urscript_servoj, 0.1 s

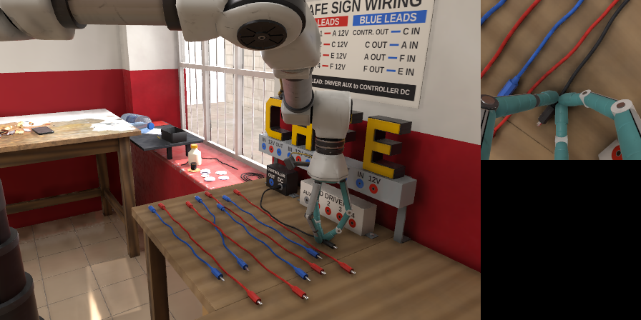R joints 95 40 -124 86 96 -59 34, 632 -298 13, 0 0 -100, 99 16 0, 0, tips 0 -10 199, 2 2 199, -5 4 197. Torso joints 393. Base. Camera 54 -809 433, 54 78 -30, 82 -57 0
servoj([1.6629, 0.7036, -2.1657, 1.4972, 1.6769, -1.0306, 0.5886])
rq_move(255)
set_thumb([0.000, -0.010, 0.199])
set_index([0.002, 0.002, 0.199])
set_middle([-0.005, 0.004, 0.197])
set_torso([0.393])
set_base([0.000, 0.000, 0.0000])

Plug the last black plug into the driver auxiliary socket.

servoj([1.7225, 0.7044, -2.1704, 1.5713, 1.6701, -1.0527, 0.5220])
rq_move(236)
set_thumb([0.000, 0.005, 0.193])
set_index([-0.017, -0.010, 0.189])
set_middle([0.008, -0.004, 0.191])
set_torso([0.391])
